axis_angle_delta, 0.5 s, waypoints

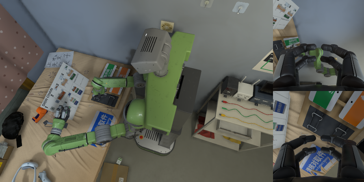R 530 -3 135, 21 2 -98, -85 -48 -19, 10, tips 18 -13 131, 18 13 131, -18 13 131, -18 -13 131. L 578 234 434, 19 -98 -7, -22 -11 97, 11, tips 18 13 130, 18 -13 131, -18 -13 131, -18 13 131. Base. Camera -38 410 1416, 20 -38 -90, -94 -32 -7

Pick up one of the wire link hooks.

right position: -3.7 -2.8 -1.2; rotation: -0.20 0.11 0.97 33.1; gripper: 1.0; thumb: 0.0 0.0 0.0; index: 0.0 0.0 0.0; middle: 0.0 0.1 0.0; ring: 0.0 -0.1 0.0
left position: 0.0 0.0 0.0; gripper: 1.0; thumb: 0.0 0.0 0.0; index: 0.0 0.0 0.0; middle: 0.0 0.0 0.0; ring: 0.0 0.0 0.0
base: 0.0 0.0 0.0
